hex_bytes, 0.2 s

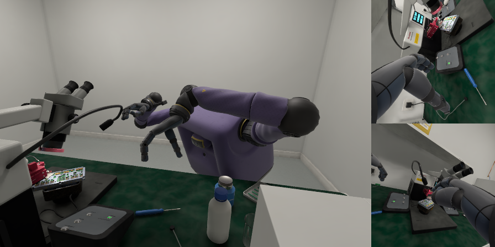R -208 209 723, -5 74 -68, -61 -56 -56, 7, tips 25 69 74, 26 92 107, 7 92 107. L -62 234 466, 9 91 -41, 92 9 39, 83, tips 17 11 104, 26 -92 107, 7 -92 107. Camera 1189, 1 28 96, 100 -2 0

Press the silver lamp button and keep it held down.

80D816A6787F780680EB480080080080080080080080080085A78A8BB800800800000800800800800800800800800800
